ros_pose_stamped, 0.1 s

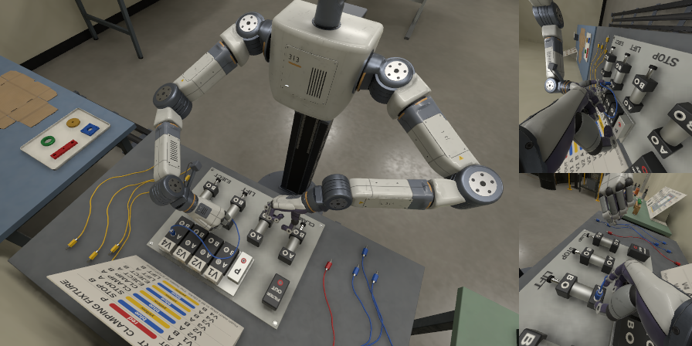R 524 -71 80, -34 1 -94, 3 100 0, 20, tips 15 22 125, 15 72 125, 7 44 74, -10 41 66, -22 40 59. L 495 112 148, 58 -5 -81, 13 99 3, 17, tips 17 -25 107, 17 -69 108, 6 -44 74, -10 -40 66, -22 -40 59. Base. Camera 814 210 897, -51 -26 -82, -50 87 3
right_pose: {position: {x: 0.5241, y: -0.0708, z: 0.0796}, orientation: {x: -0.013, y: -0.985, z: -0.002, w: 0.173}}
right_gripper: {position: 0.0204}
right_thumb: {thumb_x: 0.0153, thumb_y: 0.0223, thumb_z: 0.1247}
right_index: {index_x: 0.0151, index_y: 0.0719, index_z: 0.1250}
right_middle: {middle_x: 0.0065, middle_y: 0.0435, middle_z: 0.0742}
right_ring: {ring_x: -0.0097, ring_y: 0.0405, ring_z: 0.0658}
right_little: {little_x: -0.0216, little_y: 0.0396, little_z: 0.0593}
left_pose: {position: {x: 0.4951, y: 0.1123, z: 0.1480}, orientation: {x: 0.067, y: 0.949, z: -0.006, w: 0.309}}
left_gripper: {position: 0.0169}
left_thumb: {thumb_x: 0.0174, thumb_y: -0.0245, thumb_z: 0.1065}
left_index: {index_x: 0.0172, index_y: -0.0692, index_z: 0.1078}
left_middle: {middle_x: 0.0062, middle_y: -0.0436, middle_z: 0.0740}
left_ring: {ring_x: -0.0101, ring_y: -0.0401, ring_z: 0.0656}
left_little: {little_x: -0.0218, little_y: -0.0395, little_z: 0.0592}
base: {forward: 0.0000, left: 0.0000, turn_left: 0.000}

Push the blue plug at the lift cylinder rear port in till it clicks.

right_pose: {position: {x: 0.5184, y: -0.0708, z: 0.0756}, orientation: {x: -0.014, y: -0.985, z: -0.003, w: 0.173}}
right_thumb: {thumb_x: 0.0151, thumb_y: 0.0224, thumb_z: 0.1247}
right_index: {index_x: 0.0151, index_y: 0.0709, index_z: 0.1259}
right_middle: {middle_x: 0.0065, middle_y: 0.0438, middle_z: 0.0737}
right_ring: {ring_x: -0.0097, ring_y: 0.0405, ring_z: 0.0659}
right_little: {little_x: -0.0212, little_y: 0.0395, little_z: 0.0587}
left_pose: {position: {x: 0.4962, y: 0.1419, z: 0.1455}, orientation: {x: 0.068, y: 0.972, z: 0.007, w: 0.224}}
left_gripper: {position: 0.0170}
left_thumb: {thumb_x: 0.0177, thumb_y: -0.0251, thumb_z: 0.1061}
left_index: {index_x: 0.0166, index_y: -0.0691, index_z: 0.1077}
left_middle: {middle_x: 0.0062, middle_y: -0.0436, middle_z: 0.0733}
left_ring: {ring_x: -0.0102, ring_y: -0.0397, ring_z: 0.0653}
left_little: {little_x: -0.0209, little_y: -0.0398, little_z: 0.0593}
base: {forward: 0.0000, left: 0.0001, turn_left: 0.000}
